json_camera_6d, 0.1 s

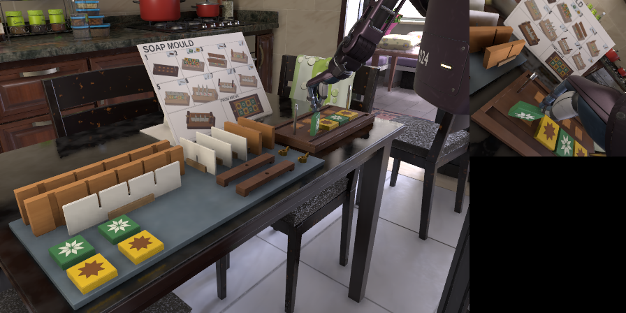R 227 -135 1028, 1 90 44, -74 -29 61, 0, tips 12 37 103, 19 42 105, 3 42 105, -11 42 102, -24 44 92. Base. Camera 1166, -1 -91 -42
{"arm": {"position": [0.227, -0.135, 1.028], "rotation": [-0.669, 0.329, -0.667, -0.743, -0.286, 0.605], "gripper": 0.000, "thumb": [0.012, 0.037, 0.103], "index": [0.019, 0.042, 0.105], "middle": [0.003, 0.042, 0.105], "ring": [-0.011, 0.042, 0.102], "little": [-0.024, 0.044, 0.092]}, "base": [0.000, 0.000, 0.000]}

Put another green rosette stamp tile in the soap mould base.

{"arm": {"position": [0.227, -0.136, 1.027], "rotation": [-0.666, 0.333, -0.668, -0.746, -0.286, 0.602], "gripper": 0.000, "thumb": [0.013, 0.037, 0.103], "index": [0.019, 0.041, 0.106], "middle": [0.003, 0.042, 0.105], "ring": [-0.011, 0.043, 0.102], "little": [-0.024, 0.045, 0.092]}, "base": [0.000, 0.000, 0.000]}
